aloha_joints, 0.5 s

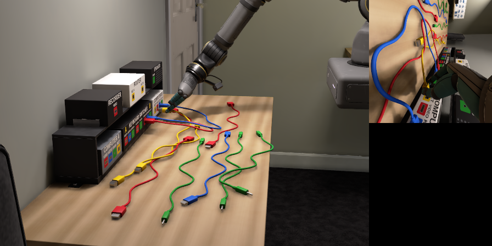R joints 21 65 8 80 -100 -42 -10, 619 -9 800, 67 1 -74, 0 100 1, 3, tips 12 28 105, 13 50 107, 5 38 52. Torso joints 580. Base. Camera 320 1387 1165, 17 -95 -28, -98 -18 -1
[0.361, 1.143, 0.140, 1.391, -1.747, -0.737, -0.170, 0.04, 0.012, 0.028, 0.105, 0.013, 0.050, 0.107, 0.005, 0.038, 0.052, 0.580, 0.000, 0.000, 0.000]

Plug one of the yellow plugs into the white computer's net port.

[0.364, 1.142, 0.148, 1.395, -1.726, -0.719, -0.186, 0.00, 0.011, 0.039, 0.102, 0.015, 0.038, 0.102, 0.005, 0.037, 0.053, 0.580, 0.000, 0.000, 0.000]
